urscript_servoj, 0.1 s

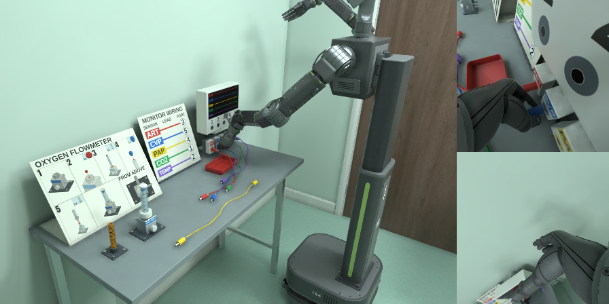R joints 119 67 -78 101 103 -66 107, 525 -225 709, 29 90 -34, 82 -41 -40, 81, tips 13 -10 103, 18 89 104, 3 90 105, -11 90 102, -24 88 86. L joints 36 22 -51 59 13 -63 148, 620 233 51, 55 -32 -77, 6 -91 42, 7, tips 10 -26 103, 13 -54 106, 5 -38 53, -9 -36 47, -18 -35 43. Torso joints 885. Base. Camera -408 1519 736, 56 -73 -40, -79 -61 1
servoj([2.0844, 1.1664, -1.3587, 1.7678, 1.7939, -1.1567, 1.8618]) # right
rq_move(0) # right
set_thumb([0.013, -0.010, 0.103]) # right
set_index([0.018, 0.089, 0.104]) # right
set_middle([0.003, 0.090, 0.105]) # right
set_ring([-0.011, 0.090, 0.102]) # right
set_little([-0.024, 0.088, 0.086]) # right
servoj([0.6370, 0.3840, -0.8957, 1.0341, 0.2241, -1.0938, 2.5883]) # left
rq_move(232) # left
set_thumb([0.010, -0.026, 0.103]) # left
set_index([0.013, -0.054, 0.106]) # left
set_middle([0.005, -0.038, 0.053]) # left
set_ring([-0.009, -0.036, 0.047]) # left
set_little([-0.018, -0.035, 0.043]) # left
set_torso([0.885])
set_base([0.000, 0.000, 0.0000])

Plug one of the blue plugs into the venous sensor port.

servoj([2.0862, 1.1689, -1.3574, 1.7716, 1.7945, -1.1581, 1.8636]) # right
servoj([0.6248, 0.3964, -0.8943, 1.0604, 0.2332, -1.1018, 2.5812]) # left
rq_move(214) # left
set_thumb([0.011, -0.021, 0.103]) # left
set_index([0.013, -0.059, 0.105]) # left
set_ring([-0.009, -0.035, 0.048]) # left
set_little([-0.018, -0.035, 0.044]) # left
